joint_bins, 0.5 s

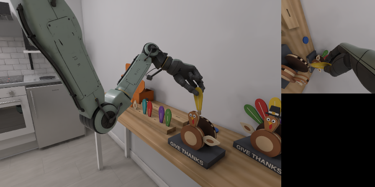R joints -3 14 117 -49 -89 -22, 592 -166 251, -14 -76 -63, 98 -19 2, 2, tips 20 46 148, 31 67 150, 8 67 149, -13 51 67. Torso joints 733. Base. Camera -39 -408 429, 71 64 -28, 67 -74 0

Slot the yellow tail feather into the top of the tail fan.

131 122 130 134 135 128 0 128 127 128 128 128 128 128 128 128 128 128 128 128 128 128 128
